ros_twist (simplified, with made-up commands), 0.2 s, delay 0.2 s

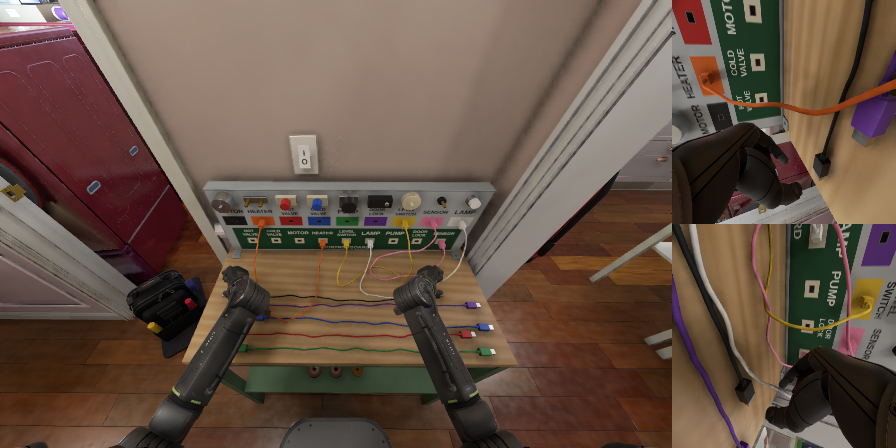R 478 -306 854, 0 -77 -64, 100 0 0, 15, tips 13 20 105, 13 59 105, 6 36 62, -9 33 55, -18 33 50. L 475 322 857, 1 76 -64, -100 1 0, 16, tips 13 -20 104, 12 -59 105, 6 -37 62, -8 -33 55, -18 -33 50. Base. Head 0 45. Camera 134 0 1462, 71 0 -71, 0 -100 0

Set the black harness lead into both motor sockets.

right_twist: {linear: {x: -0.010, y: 0.006, z: -0.091}, angular: {x: 0.04, y: 0.00, z: 0.21}}
right_gripper: {position: 0.015}
right_thumb: {thumb_x: 0.000, thumb_y: 0.000, thumb_z: 0.000}
right_index: {index_x: 0.000, index_y: 0.000, index_z: 0.000}
right_middle: {middle_x: 0.000, middle_y: 0.000, middle_z: 0.000}
right_ring: {ring_x: 0.000, ring_y: 0.000, ring_z: 0.000}
right_little: {little_x: 0.000, little_y: 0.000, little_z: 0.000}
left_twist: {linear: {x: -0.003, y: 0.005, z: -0.095}, angular: {x: 0.04, y: 0.01, z: 0.03}}
left_gripper: {position: 0.016}
left_thumb: {thumb_x: 0.000, thumb_y: 0.000, thumb_z: 0.000}
left_index: {index_x: 0.000, index_y: 0.000, index_z: 0.000}
left_middle: {middle_x: 0.000, middle_y: 0.000, middle_z: 0.000}
left_ring: {ring_x: 0.000, ring_y: 0.000, ring_z: 0.000}
left_little: {little_x: 0.000, little_y: 0.000, little_z: 0.000}
cmd_vel: {linear: {x: 0.000, y: 0.000}, angular: {z: 0.00}}
head: {pan: 0.00, tilt: 0.00}
